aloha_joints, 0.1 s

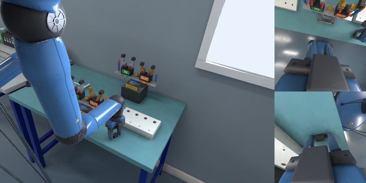R joints -3 2 80 0 -82 112, 438 -194 14, 0 0 -100, -95 31 0, 49. L joints -33 -17 140 -12 -106 30, 337 100 253, 34 2 -94, 3 -100 -1, 30. Torso joints 837. Base. Camera -179 -573 779, 77 34 -55, 46 -88 10
[-0.584, -0.299, 2.437, -0.211, -1.845, 0.525, 0.32, -0.059, 0.035, 1.389, 0.000, -1.424, 1.947, 0.52, 0.837, 0.000, 0.000, 0.000]

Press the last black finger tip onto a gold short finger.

[-0.584, -0.299, 2.436, -0.211, -1.845, 0.524, 0.32, -0.059, 0.036, 1.389, 0.000, -1.425, 1.947, 0.09, 0.837, 0.000, 0.000, 0.000]
